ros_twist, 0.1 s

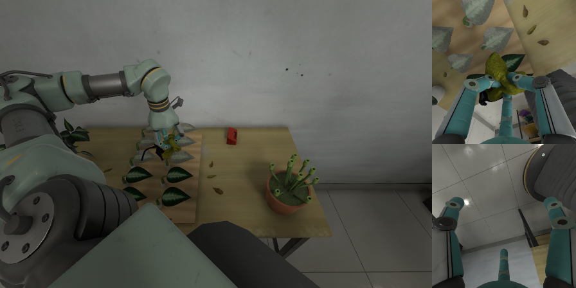R 251 -430 201, 0 0 -100, 17 99 0, 142, tips 0 -82 147, 71 41 147, -71 41 147. L 324 469 243, 0 -1 -100, 64 -76 1, 10, tips 0 15 144, 4 -8 141, -15 0 143. Base. Head 40 46. Camera 84 53 706, 53 44 -72, 64 -77 0

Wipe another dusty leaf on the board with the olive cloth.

right_twist: {linear: {x: 0.003, y: -0.002, z: -0.002}, angular: {x: 0.00, y: 0.00, z: 0.00}}
right_gripper: {position: 0.142}
right_thumb: {thumb_x: 0.000, thumb_y: 0.000, thumb_z: 0.000}
right_index: {index_x: 0.000, index_y: 0.000, index_z: 0.000}
right_middle: {middle_x: 0.000, middle_y: 0.000, middle_z: 0.000}
left_twist: {linear: {x: -0.114, y: 0.256, z: -0.003}, angular: {x: 0.00, y: 0.00, z: 0.00}}
left_gripper: {position: 0.033}
left_thumb: {thumb_x: 0.000, thumb_y: 0.000, thumb_z: 0.000}
left_index: {index_x: 0.000, index_y: 0.000, index_z: 0.000}
left_middle: {middle_x: 0.000, middle_y: 0.000, middle_z: 0.000}
cmd_vel: {linear: {x: 0.000, y: 0.000}, angular: {z: 0.00}}
head: {pan: 0.00, tilt: 0.00}
